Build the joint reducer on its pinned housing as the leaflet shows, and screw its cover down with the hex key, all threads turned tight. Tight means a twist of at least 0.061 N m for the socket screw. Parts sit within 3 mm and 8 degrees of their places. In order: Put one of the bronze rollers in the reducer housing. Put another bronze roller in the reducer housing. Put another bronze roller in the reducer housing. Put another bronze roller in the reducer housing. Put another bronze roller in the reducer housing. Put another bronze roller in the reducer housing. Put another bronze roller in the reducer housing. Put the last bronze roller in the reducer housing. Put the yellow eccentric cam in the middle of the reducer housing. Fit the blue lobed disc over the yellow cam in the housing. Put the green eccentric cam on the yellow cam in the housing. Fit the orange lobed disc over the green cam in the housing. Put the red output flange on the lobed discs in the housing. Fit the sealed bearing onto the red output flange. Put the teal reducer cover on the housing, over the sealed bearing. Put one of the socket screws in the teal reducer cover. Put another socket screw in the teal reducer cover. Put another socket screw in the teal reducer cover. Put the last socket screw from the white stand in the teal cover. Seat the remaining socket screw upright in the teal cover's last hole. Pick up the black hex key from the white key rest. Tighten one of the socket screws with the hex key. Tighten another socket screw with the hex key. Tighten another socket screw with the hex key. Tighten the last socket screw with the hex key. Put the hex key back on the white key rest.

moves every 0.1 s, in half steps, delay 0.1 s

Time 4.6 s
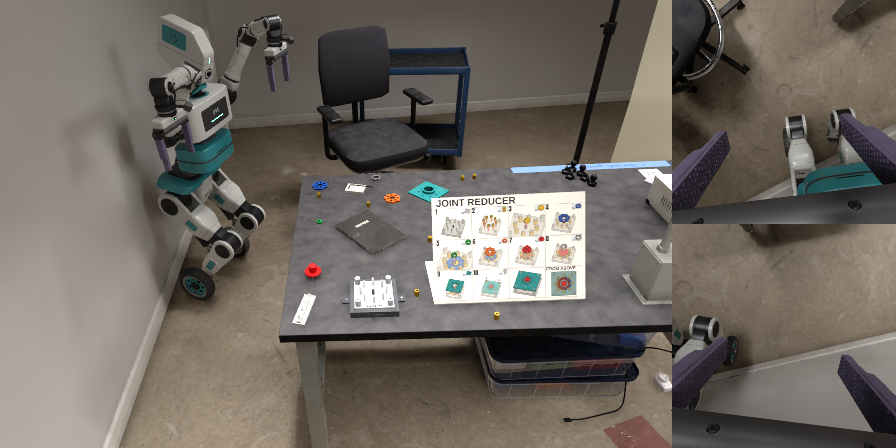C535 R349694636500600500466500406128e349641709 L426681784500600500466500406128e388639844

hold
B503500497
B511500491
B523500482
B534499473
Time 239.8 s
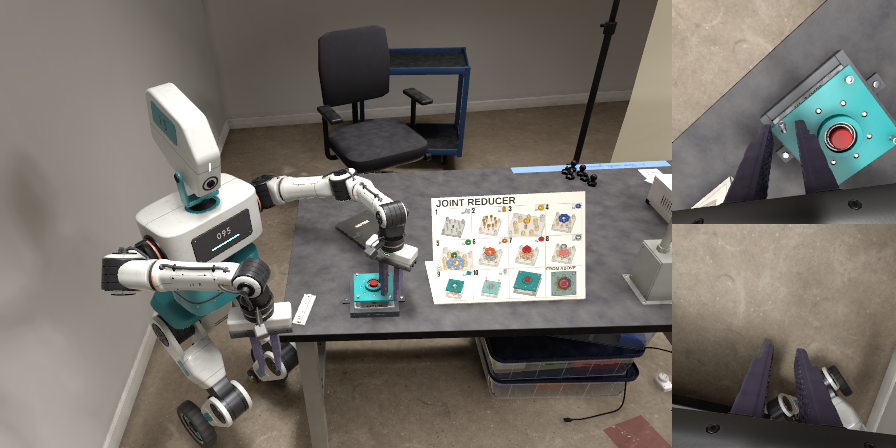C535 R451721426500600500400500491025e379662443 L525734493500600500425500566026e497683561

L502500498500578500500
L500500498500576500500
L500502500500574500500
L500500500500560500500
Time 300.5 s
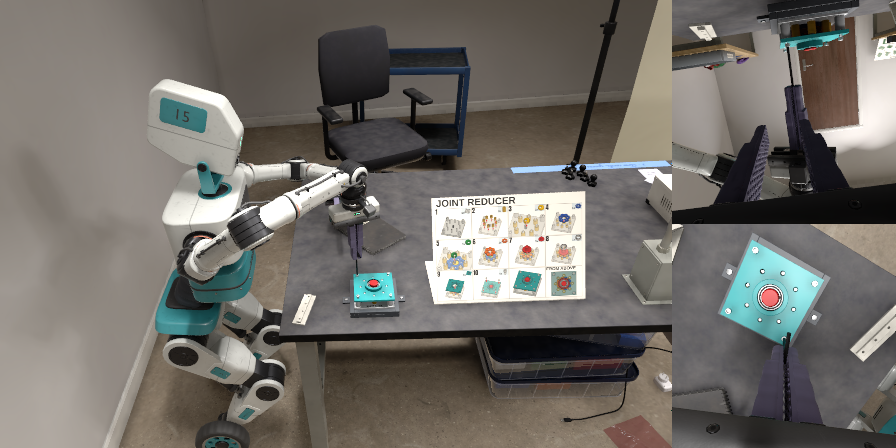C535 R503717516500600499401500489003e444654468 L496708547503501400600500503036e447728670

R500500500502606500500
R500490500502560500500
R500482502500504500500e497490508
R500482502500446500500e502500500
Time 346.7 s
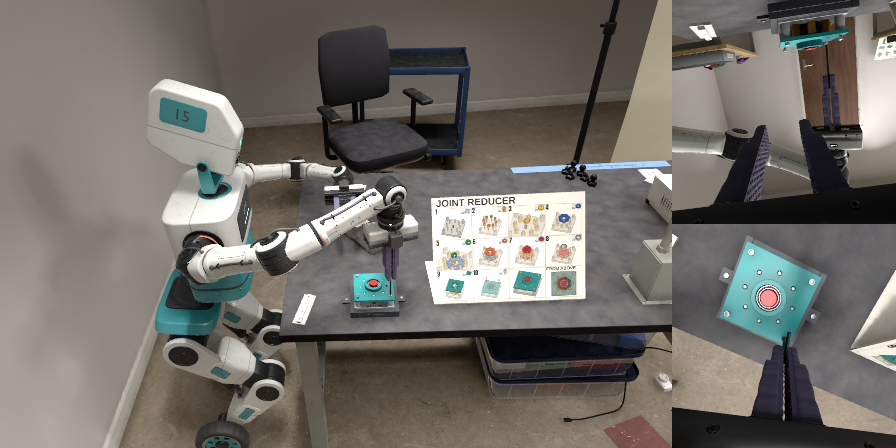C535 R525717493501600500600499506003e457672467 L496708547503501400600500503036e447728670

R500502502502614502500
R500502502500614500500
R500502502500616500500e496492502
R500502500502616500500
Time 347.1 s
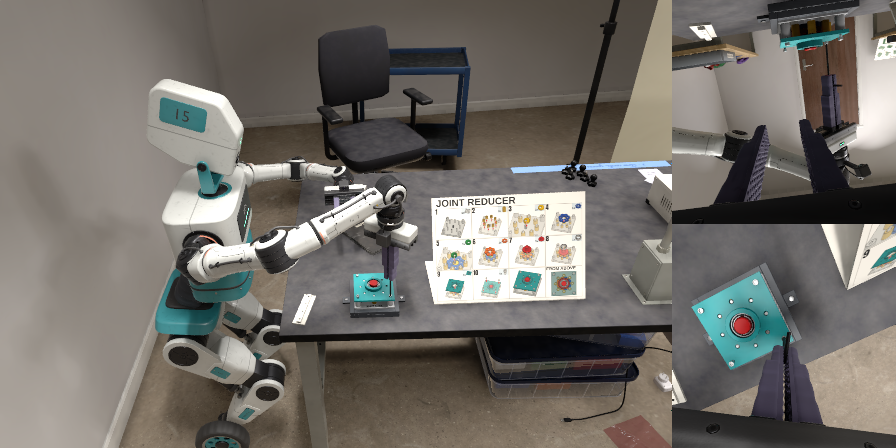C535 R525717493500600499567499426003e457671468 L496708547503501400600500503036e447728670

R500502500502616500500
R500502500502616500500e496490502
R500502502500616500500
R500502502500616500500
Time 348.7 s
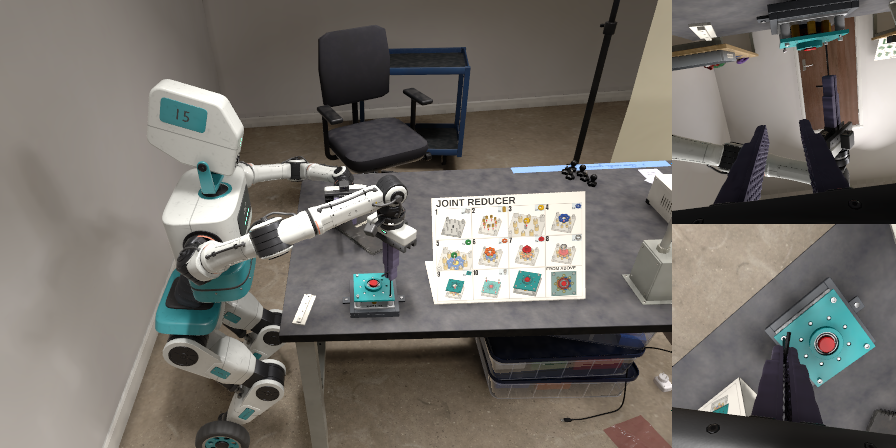C535 R525715493500600500431500573003e454663472 L496708547503501400600500503036e447728670

R498492500500404500500e502502500
R500500498500388500500e502504498
R500500500500386500500
R500502500500386500500
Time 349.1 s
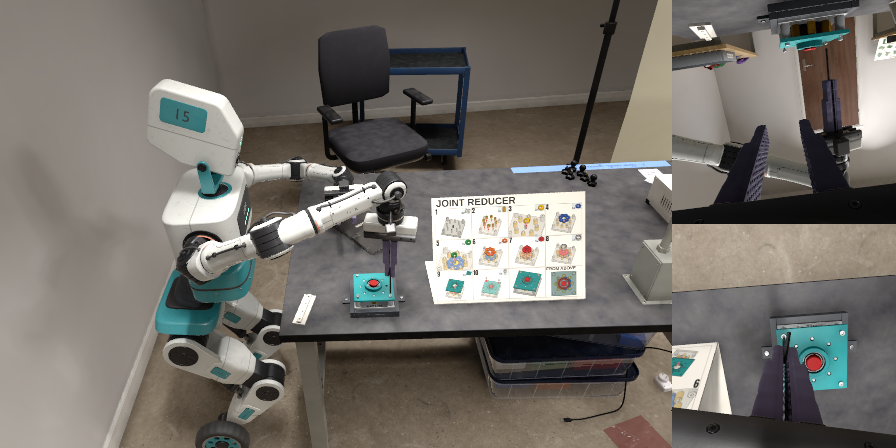C535 R525714493500600500400500501003e455665471 L496708547503501400600500503036e447728670

R500502500500386500500e504508496
R500502500500384500500
R498502500500384500500
R500502498498386500500e502508498
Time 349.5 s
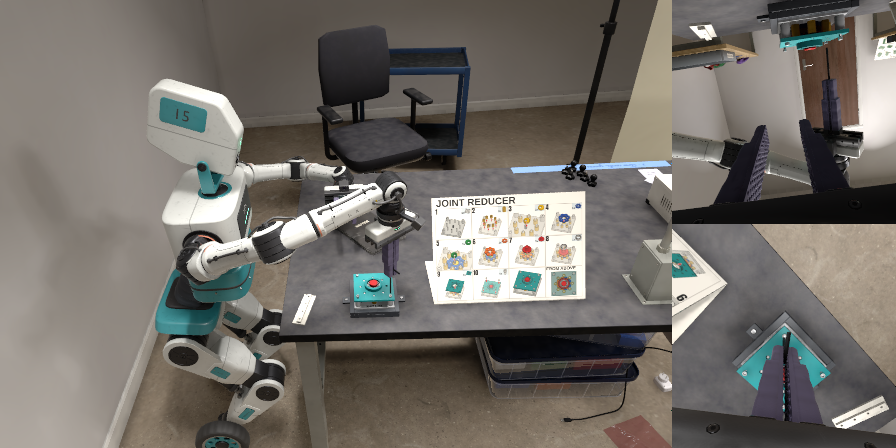C535 R525714493500600500436500423003e456667470 L496708547503501400600500503036e447728670

R500502498500386498500
R500500500500386500500e502504500
R500502498500386500500
R500500500500386500500
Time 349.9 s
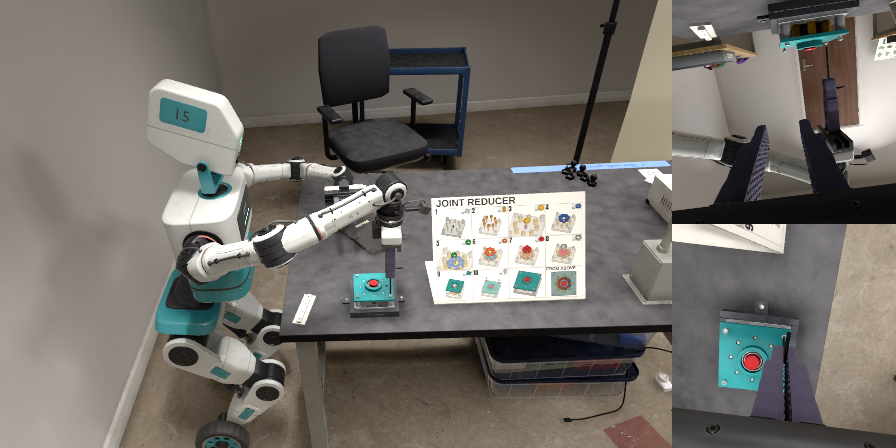C535 R525714493500600500518500402003e456669469 L496708547503501400600500503036e447728670

R500502500498384500500e502506500
R502502500498384498500
R502502500500386498500
R500502500500386500500e502506498
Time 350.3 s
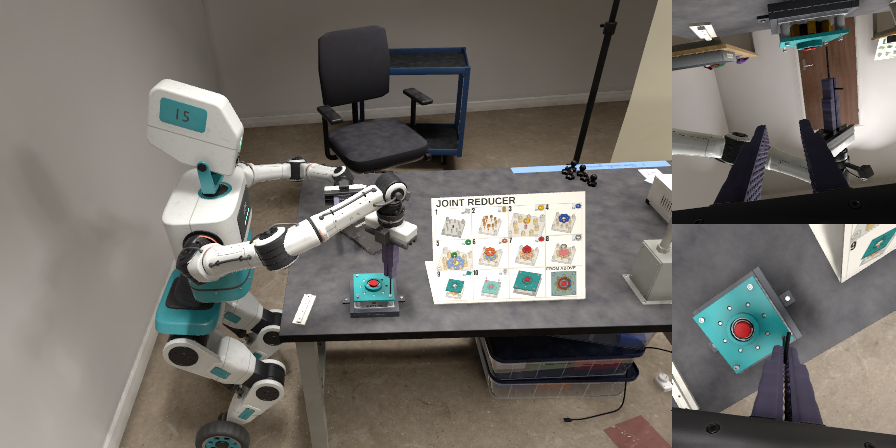C535 R525715493500600500587500452003e457671469 L496708547503501400600500503036e447728670

R500500500500386500500
R502500500500386500500
R502502498500384500500e502504500
R500502500500384500500
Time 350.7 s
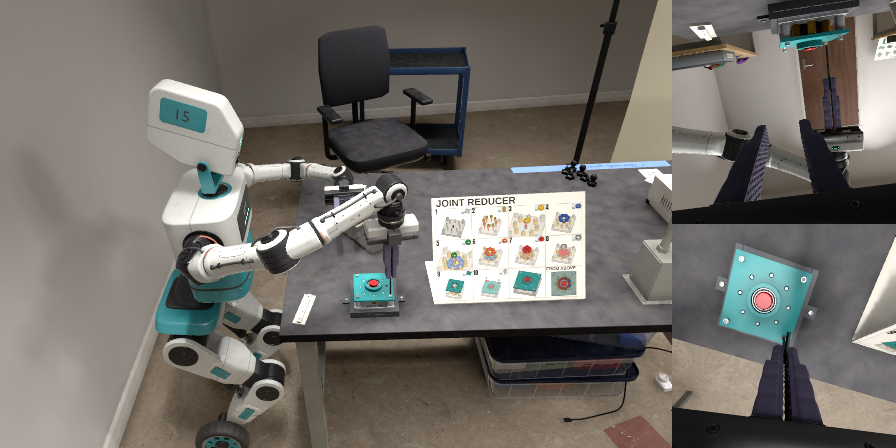C535 R525715493500600500593500537003e458672469 L496708547503501400600500503036e447728670

R500500502500386498500
R500502500500386498500e502504496
R500502500500394500500
R500500500500434500500
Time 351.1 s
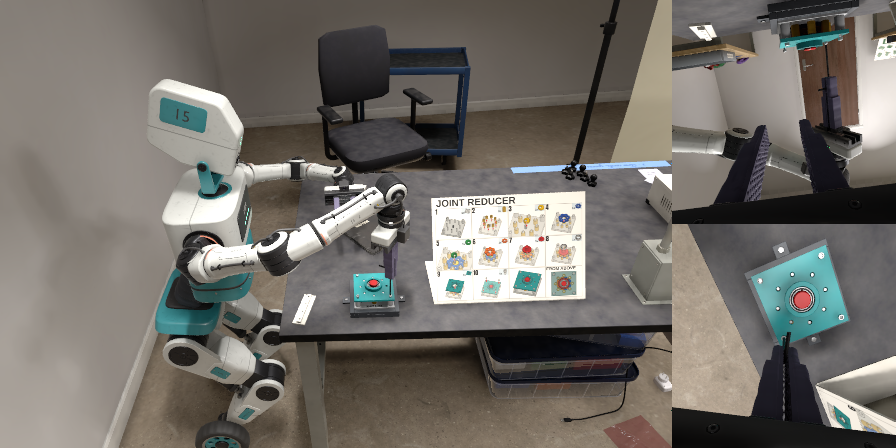C535 R525715493500600500533500594003e458673468 L496708547503501400600500503036e447728670

hold
R500500500500496500500
hold
hold
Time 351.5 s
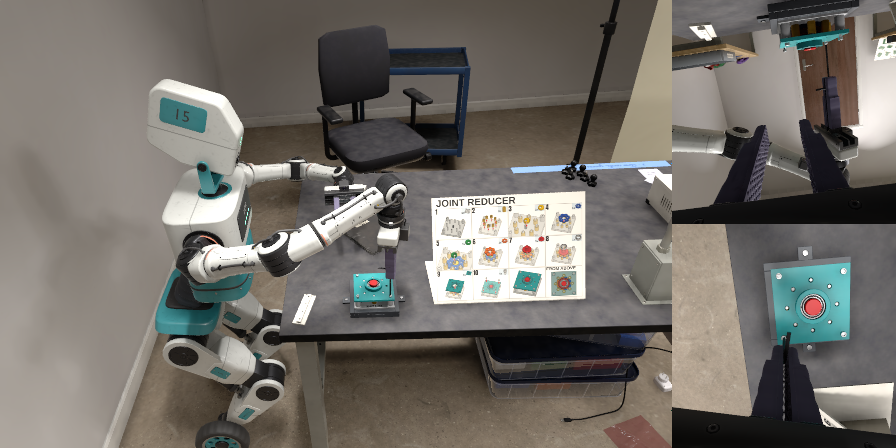C535 R525715493500600500523500597003e458674468 L496708547503501400600500503036e447728670

R500502500
R502504500
R502506498
R500508500
hold
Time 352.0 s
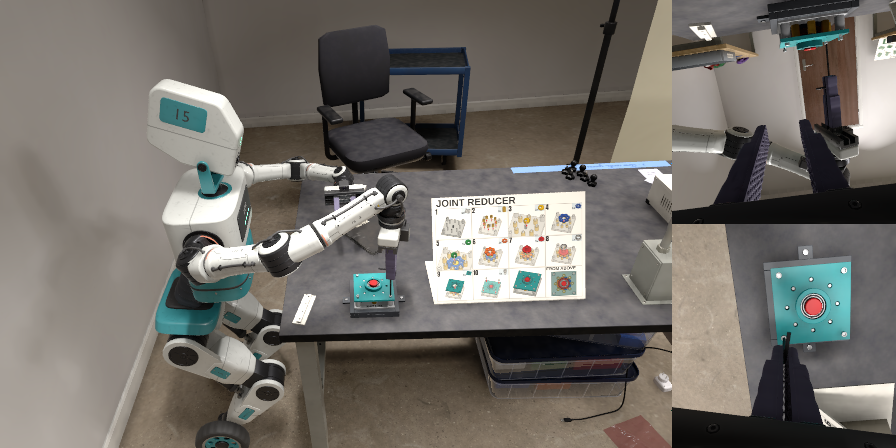C535 R525716493500600500523500597003e458674468 L496708547503501400600500503036e447728670

R500502500
hold
hold
R500502500500550500500
R500502500500600500500e496492500
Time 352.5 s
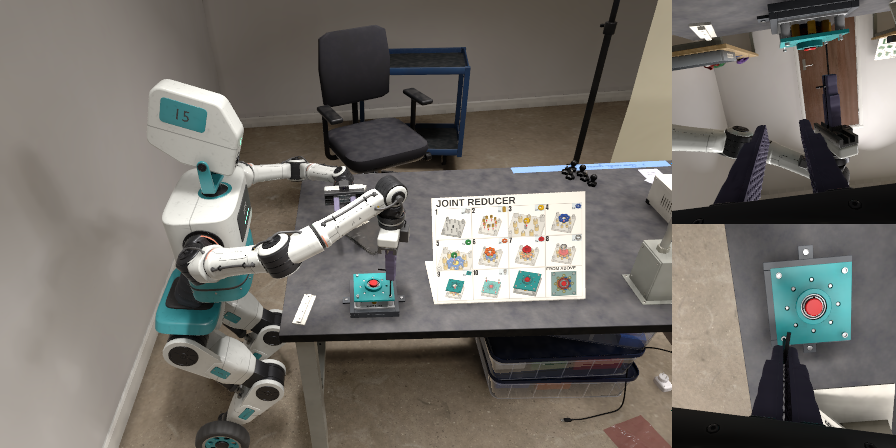C535 R525717493500600500538500592003e458674468 L496708547503501400600500503036e447728670

R498502500500616500500
R498500500500616502500
R500500500500616502500e496492504
R498502500500616500500
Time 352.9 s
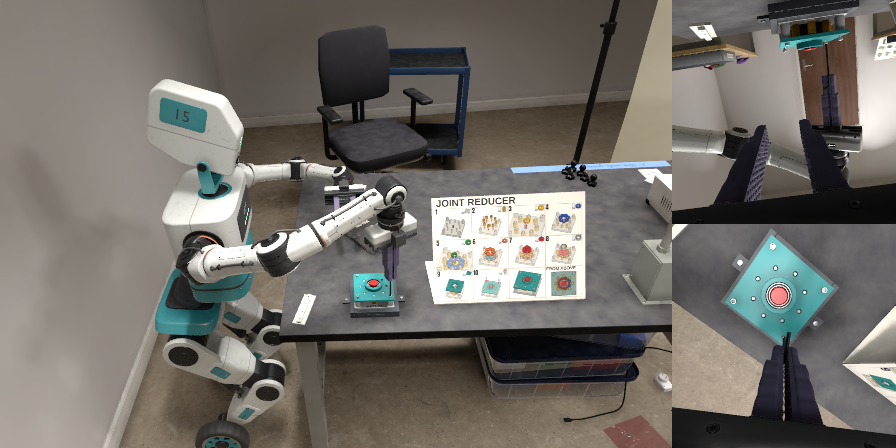C535 R525717493500600500596500528003e458672468 L496708547503501400600500503036e447728670

R498502502500616500500
R500502500502616502500e498494504
R500502502502616502500
R500502502500616500500
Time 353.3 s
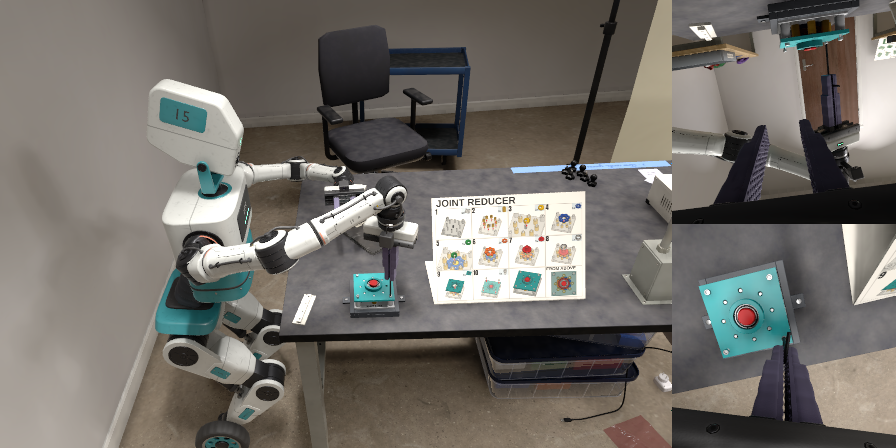C535 R525717493500600500582500443003e457671468 L496708547503501400600500503036e447728670

R500502502500616500500e496492500
R500502502502616500500
R500502502502616500500
R500502500500616500500e496490504
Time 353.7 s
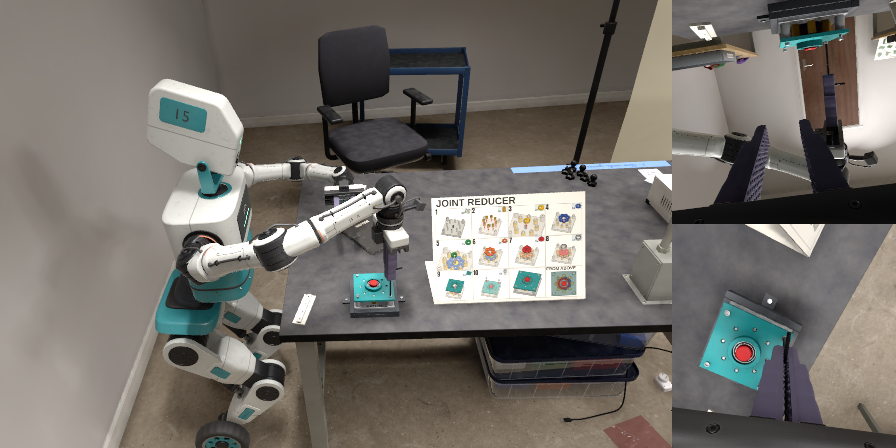C535 R524717493500600500507500400003e456670468 L496708547503501400600500503036e447728670

R502502500500616500500
R502502500500616500500
R502502500500616500500e496490504
R500502500500616500500
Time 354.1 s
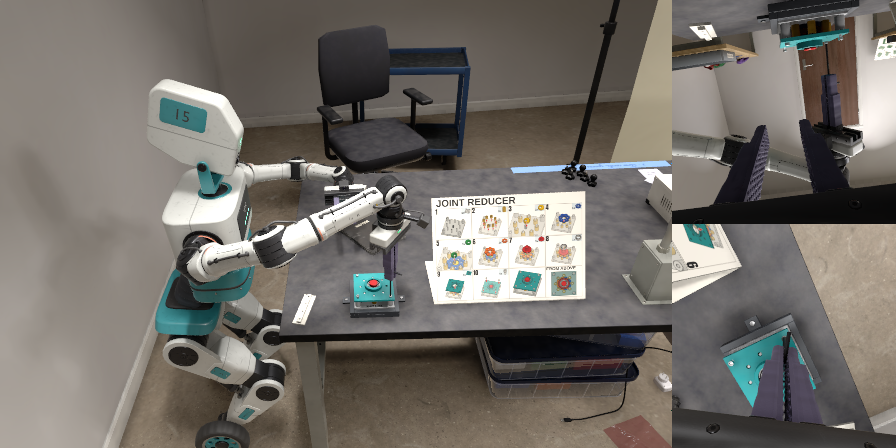C535 R525717493500600500427500432003e456668470 L496707547503501400600500503036e447728670

R500502500500616500500
R500502500500616500500e494488504
R500502500500616500500
R500502500500616500500
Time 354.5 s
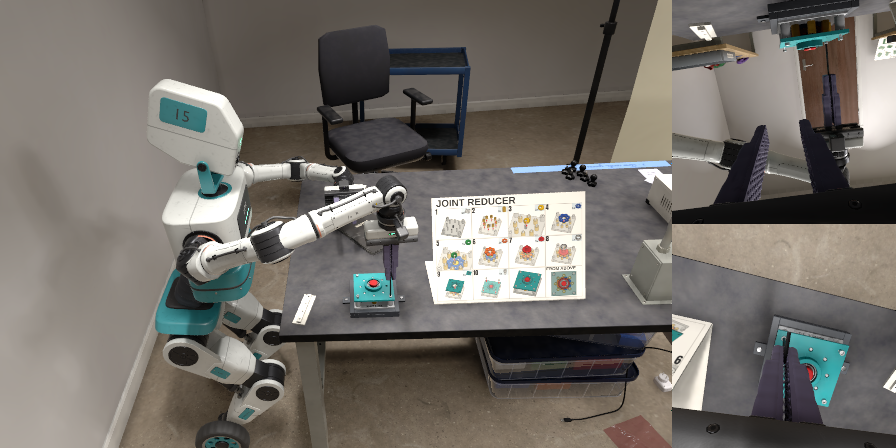C535 R525717493500600500401500514003e455665470 L496708547503500400600500503036e447728670

R500502500500616500500e496490506
R500500500500606500500
R500492500500560500500
R500484500500504500500
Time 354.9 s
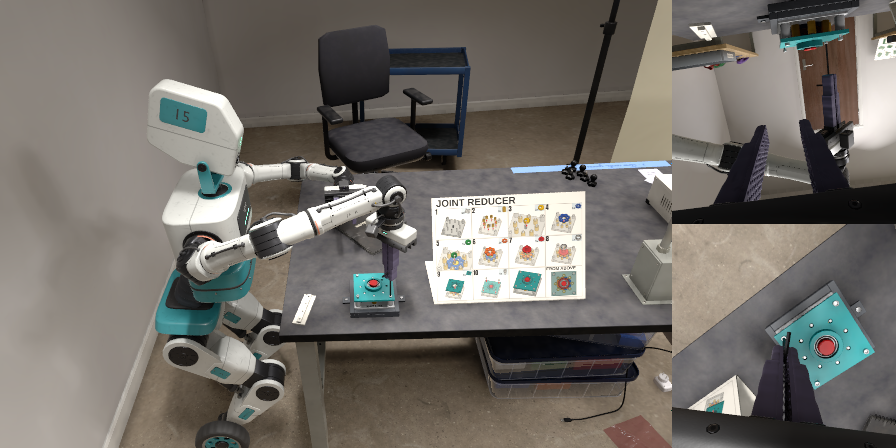C535 R525717493500600500434500575003e454664471 L496708547503501400600500503036e447728670

R500484500500446500500
R500496500500406500500e502504500
R500506498500392500500
R498504500500390500500
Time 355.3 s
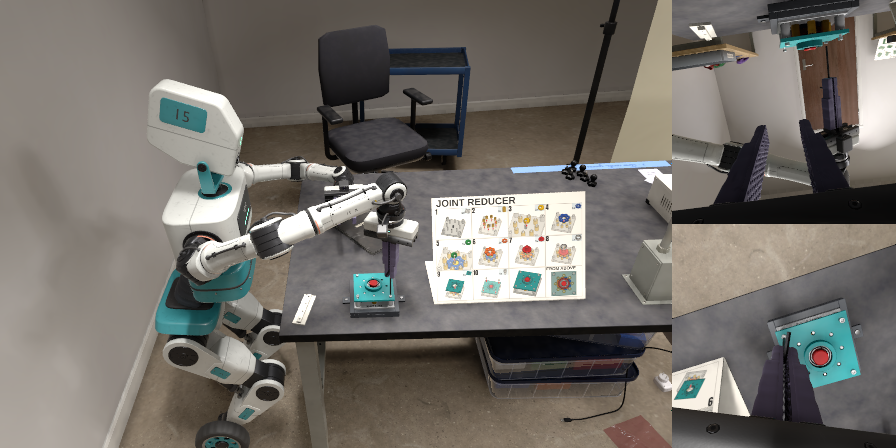C535 R525715493500600500403500525003e455665471 L496708547503501400600500503036e447728670

R498502500500388500500e504508494
R500502500500388500500
R500500500500388500500
R500502500498388500500e504506500
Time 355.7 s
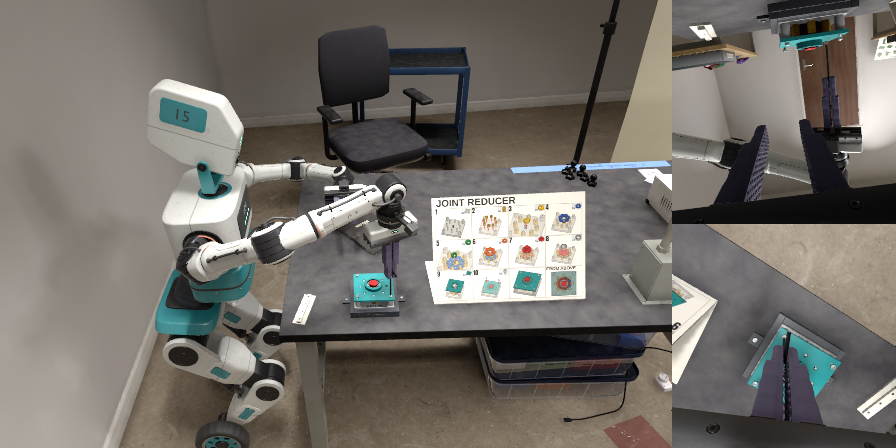C535 R525715493500600500418500443003e455667470 L496708547503501400600500503036e447728670

R500502498498388500500
R500500500500396500500
R500500500500436500500
R500500500500478500500
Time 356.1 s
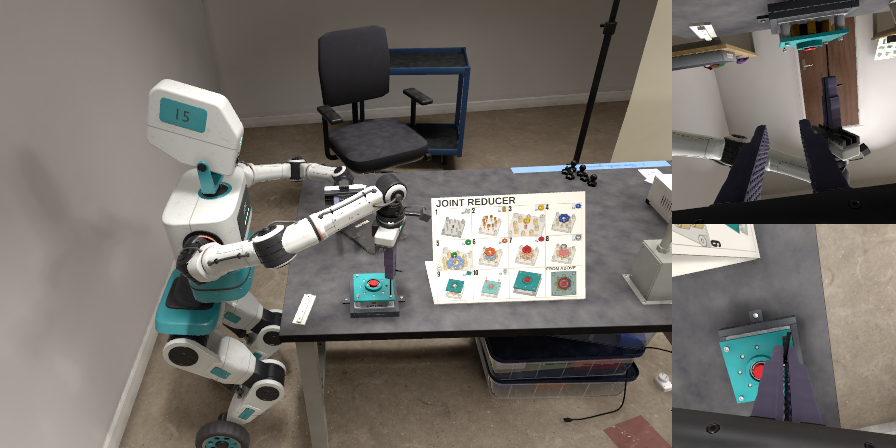C535 R525716493500600500474500403003e456669469 L496708547503501400600500503036e447728670

hold
R500500500
hold
R500502500
R498504498
R498506498
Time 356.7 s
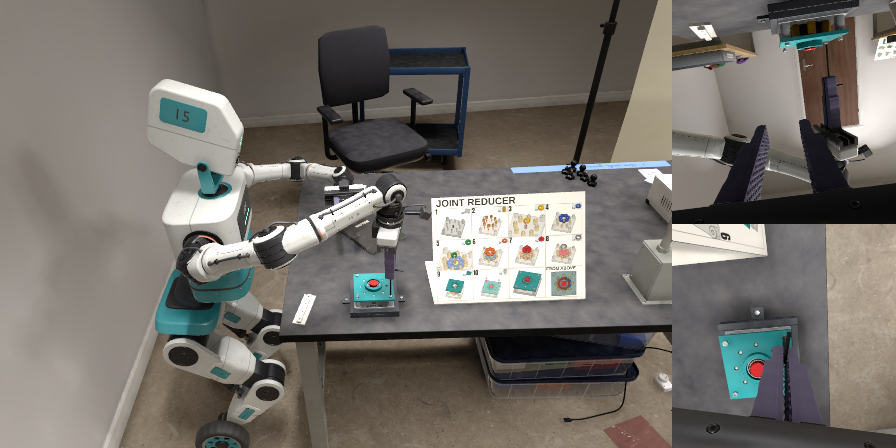C535 R525716493500600500476500403003e456669469 L496708547503501400600500503036e447728670

R500506500
R500506500
hold
R500502500
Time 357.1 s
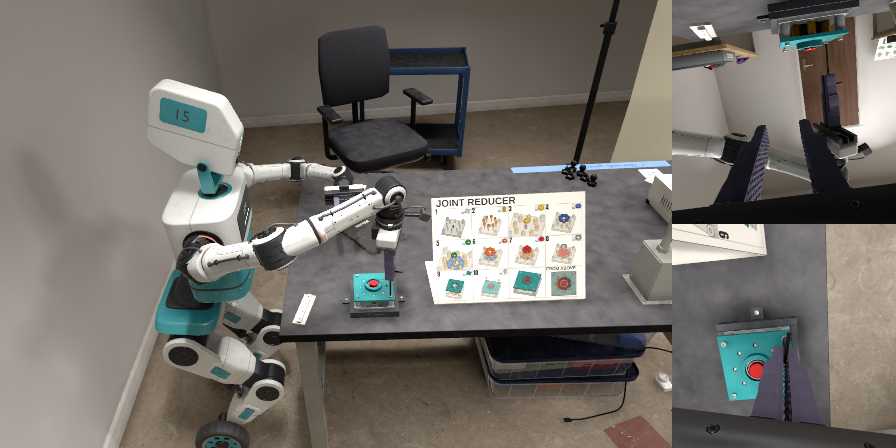C535 R524717493500600500476500403003e456669468 L496708547503501400600500503036e447728670

hold
R500502500500508500504
R502502500500544500500e498492504
R502502500500580500500
R502502500500582500500
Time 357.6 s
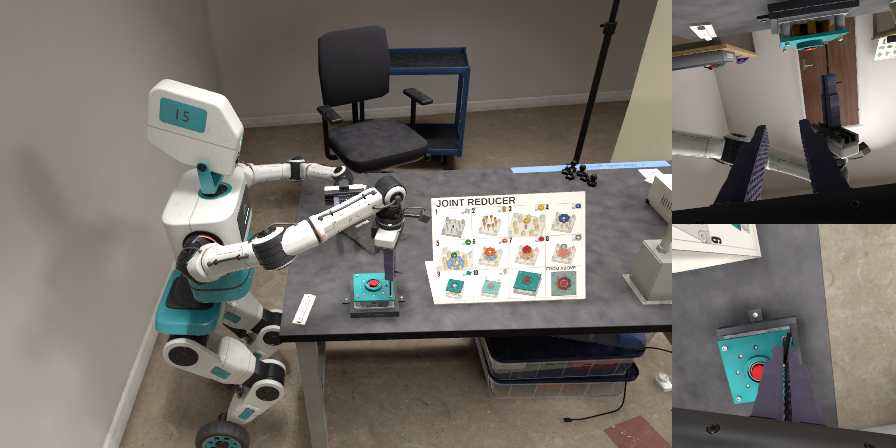C535 R525717493500600500454500411003e456668469 L496707547503501400600500503036e447728670

R502502500500568500500
R502502500500560500500e496492504
R502502500500560500500
R502502500500562500500
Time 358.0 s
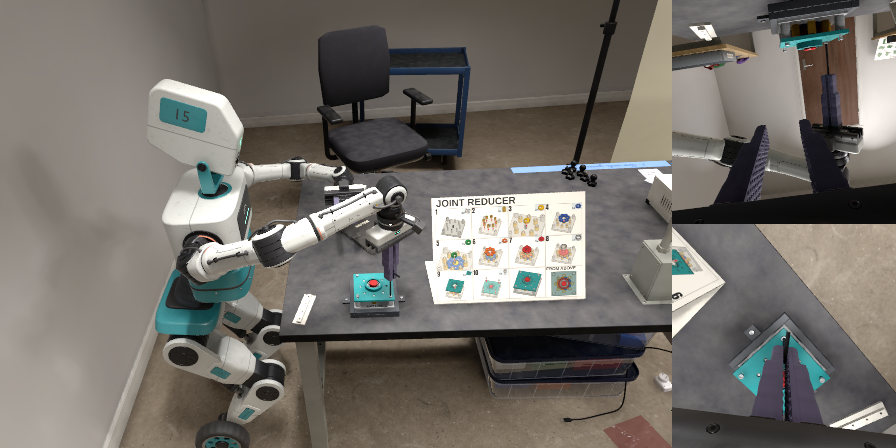C535 R525717493500600500416500446004e455667470 L496708547503501400600500503036e447728670

R500502500500562500500
R500502500500560498500
R502502500500556498500e494492500
R502502500502536500504
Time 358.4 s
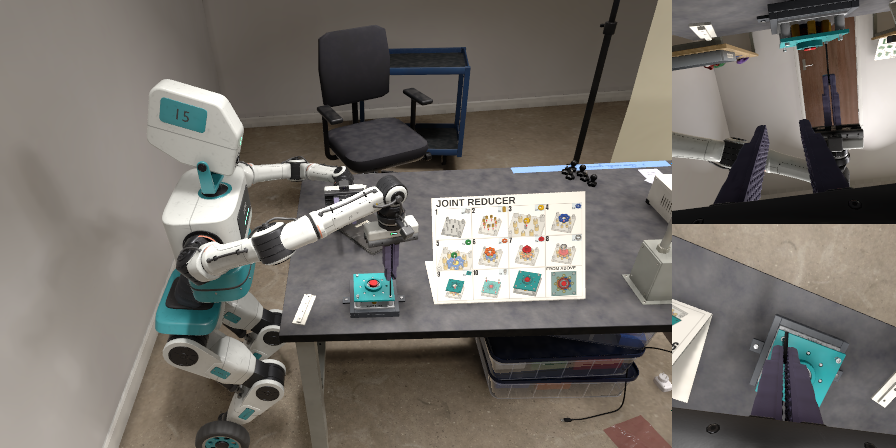C535 R525717493500600499401500489004e455666470 L496708547503501400600500503036e447728670

R502502500502514500500
hold
hold
R500502500500502498504
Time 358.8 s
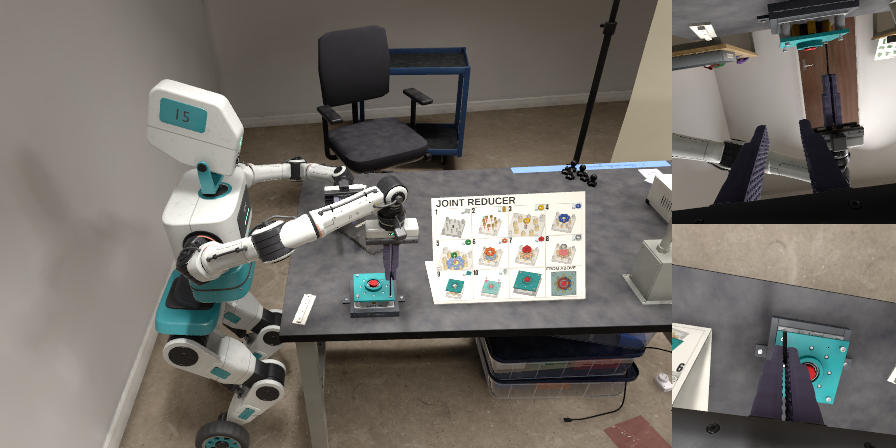C535 R525717493499600500400499499005e455666471 L496708547503501400600500503036e447728670

hold
hold
R500502500502466500490
R500500500502438500500
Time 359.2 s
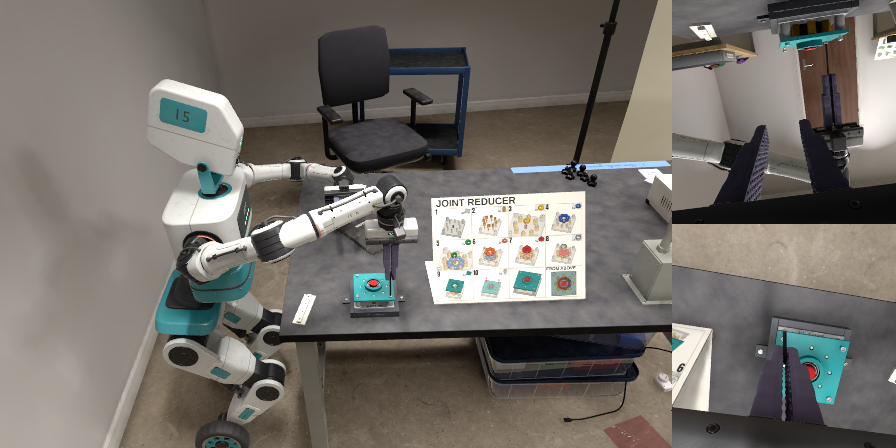C535 R525717493500600500401500489004e455666470 L496708547503501400600500503036e447728670

R500494500500456500500
R500490498500484500500
R502488496
R502490496
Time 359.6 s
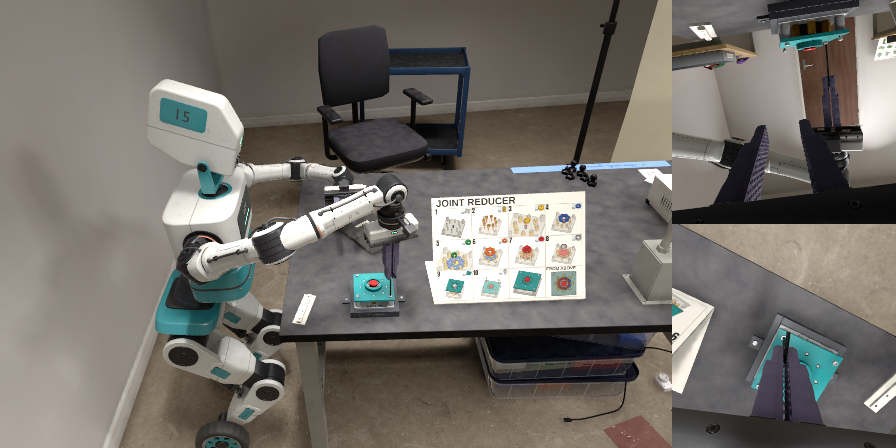C535 R525715493500600500405500470003e456667471 L496708547503501400600500503036e447728670

R502496498
hold
hold
R496488500500454498500e496492498
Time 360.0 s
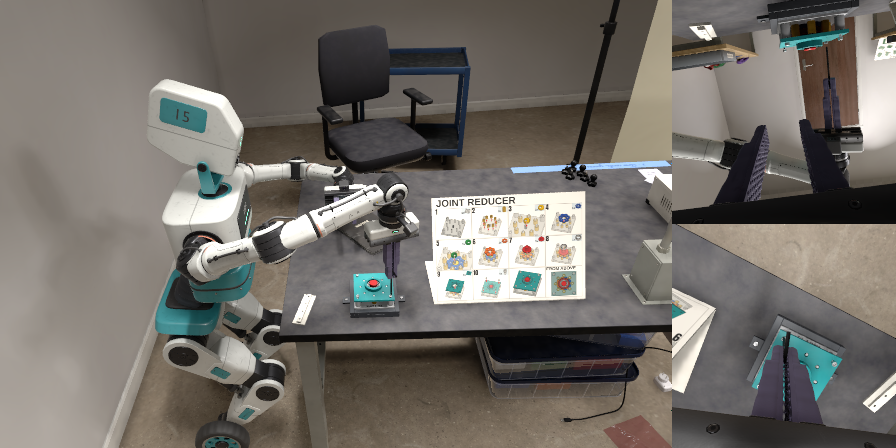C535 R525715492500600500405500470003e456667471 L496708547503501400600500503036e447728670

R492476501500406498500e494490498
R486480501500392500500e496496494
R482494499498392500500e493502482
R478500500498392500500e488504475
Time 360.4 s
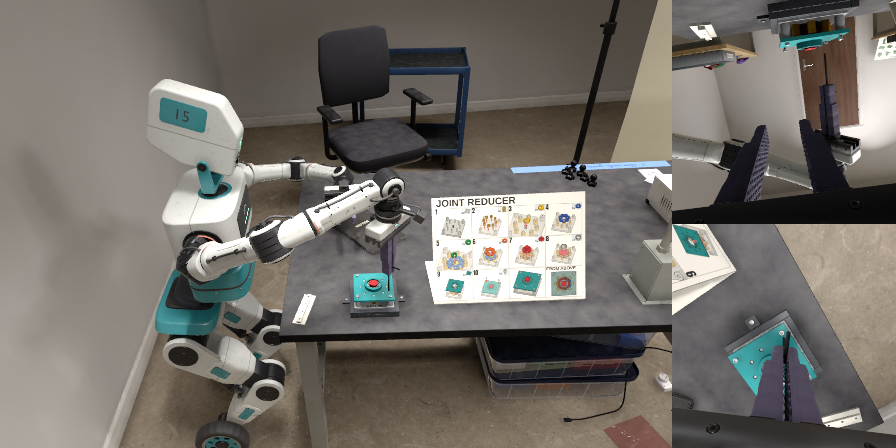C535 R522711492500600500453500412003e454666469 L496708547503501400600500503036e447728670

R472500502500392500500e488504473
R468500500500392500500e486506469
R468500500500392502500e486508471
R466500502500392502500e486508473
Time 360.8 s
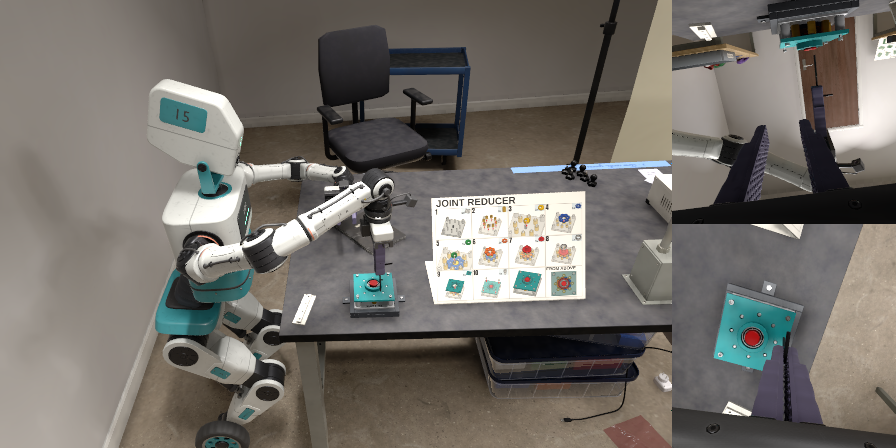C535 R516711492500600500533500406003e451667462 L496707547503501400600500503036e447728670

R466500502500392500500e486510473
R466500500500392500500e486510473
R466500500500392500500e488510477
R470500502500392500500e489508481
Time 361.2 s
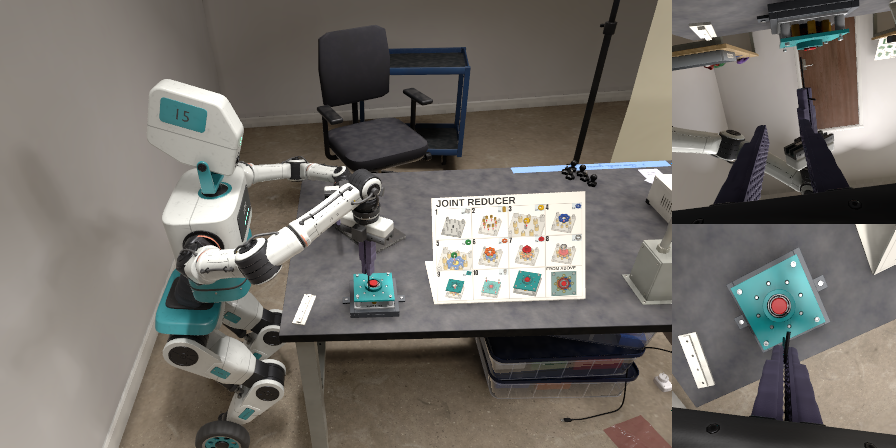C535 R508711493501600500592499462003e447669456 L496708547503501400600500503036e447728670

R474500502500392500500e485498485
R476502502500392500500e487498487
R480504501500392500500e495510486
R486506501500392500500e495506490
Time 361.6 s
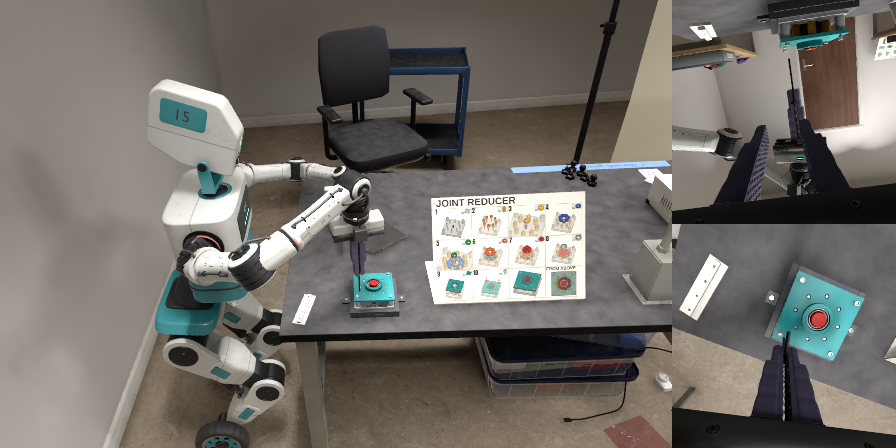C535 R503712493501600500591499542003e445670452 L496707547503501400600500503036e447728670

R492510501500392500500e496500494
R496510500500392500500e500504496
R500508500500398500500e504510498
R500506500500436500500
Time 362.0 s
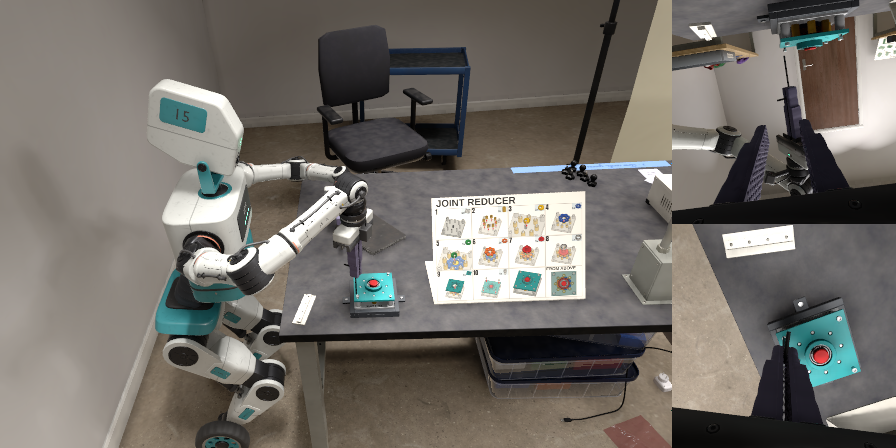C535 R502714493500600500531500595003e444671451 L496708547503501400600500503036e447728670

hold
hold
hold
R506502500500510500500
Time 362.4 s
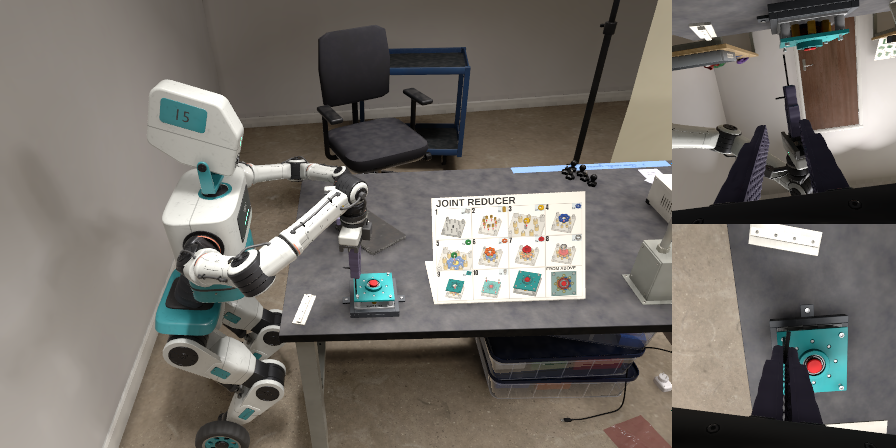C535 R502714493500600500522500597003e445672451 L496708547503501400600500503036e447728670

R508504499500520500500
R506504500498514500500
R500504500
R498506500500502500500
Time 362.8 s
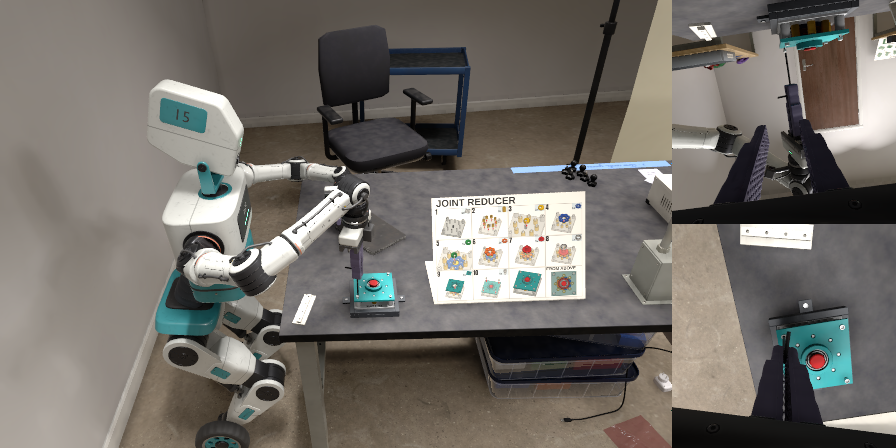C535 R503715493500600499531501595003e445672451 L496708547503501400600500503036e447728670

R498506500
R500506500
R500506500
R500504500
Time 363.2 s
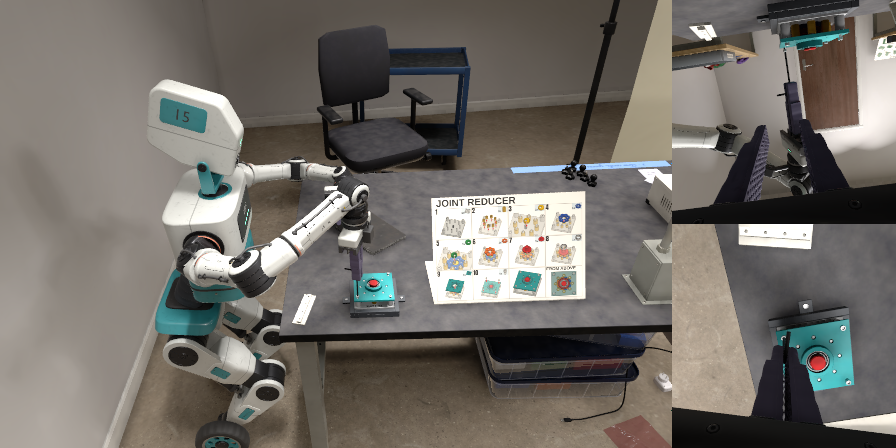C535 R503716493500600500532500595003e445673451 L496708547503501400600500503036e447728670

hold
hold
R500502500500546500500
R498502500500592500500e494488500
R498502500500606500500
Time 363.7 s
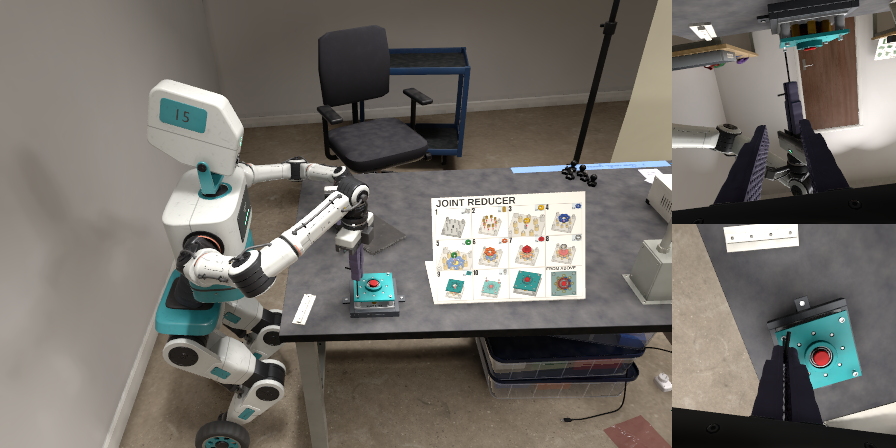C535 R503716493500600500562500578003e444671451 L496708547503501400600500503036e447728670

R498502500500608502500e494486502
R500502500502608502500
R498502502502608500500
R498502502500608500500e492486505
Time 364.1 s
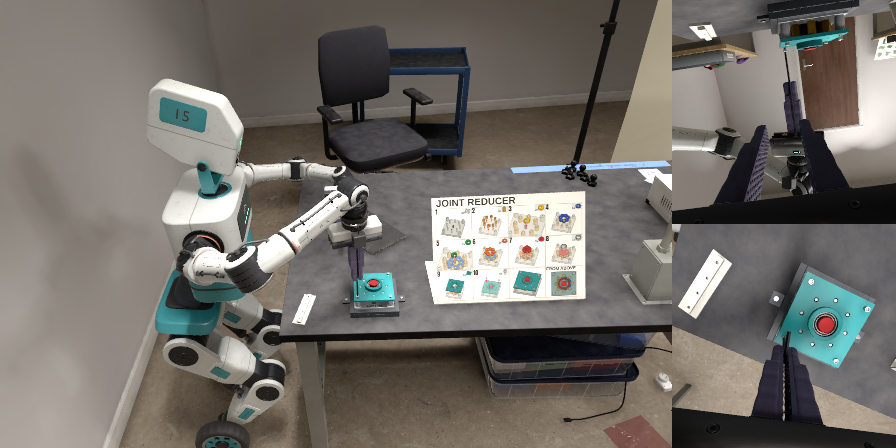C535 R502716493501600500600499507003e443669451 L496708547503501400600500503036e447728670

R500502502500608502500
R500502502502608502500e492486505
R500502502502608500500
R500502502502608500500
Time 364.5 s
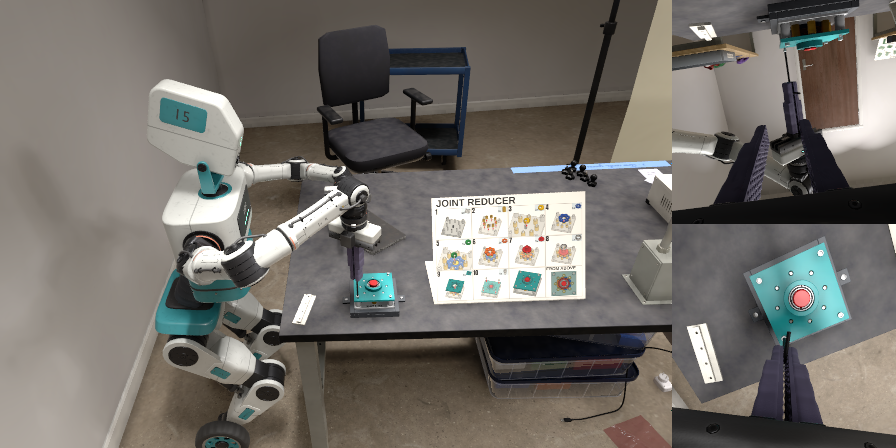C535 R502716493500600500572500431003e441666452 L496708547503501400600500503036e447728670

R500502502500608500500e490484505
R500502502500608500500
R500502502500608500500e490482507
R502502502502608500500
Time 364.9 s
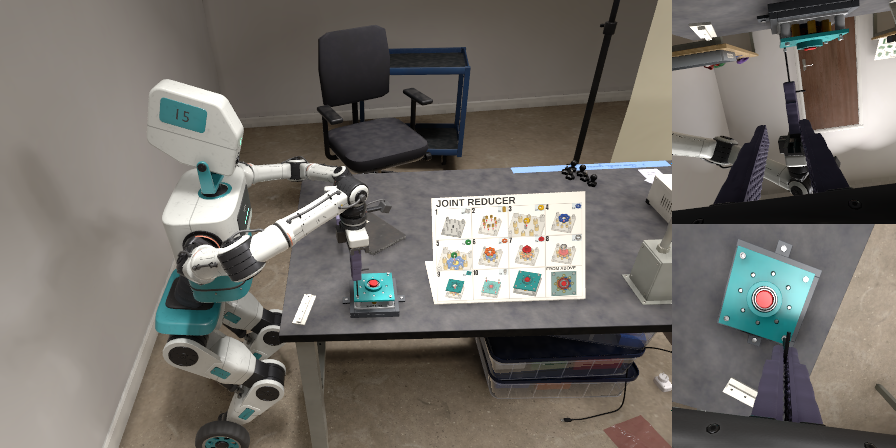C535 R502716493500600499497499400003e440662454 L496707547503501400600500503036e447728670

R502502502502608500500
R502502502500608500500e491482509
R500502500500608500500
R500502500500608500500e496496500
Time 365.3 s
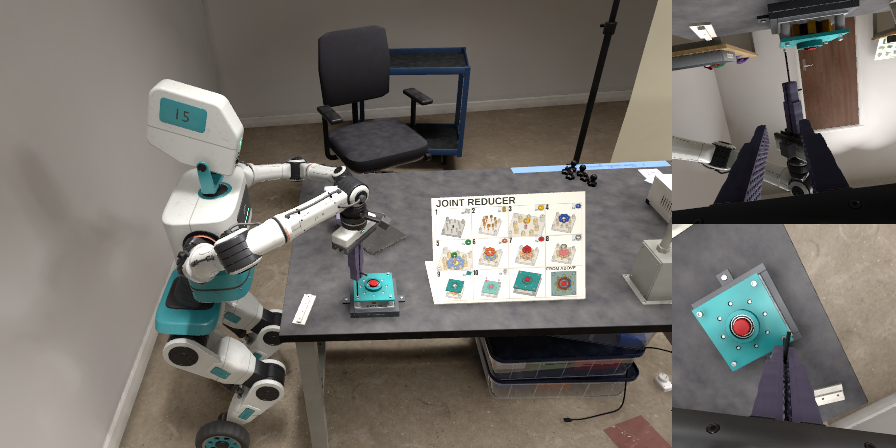C535 R502716493500600500424500435003e438658455 L496708547503500400600500503036e447728670

R500502500500608500500
R502502500500608500500e502502500
R500502500500608500500
R500502500500608500500
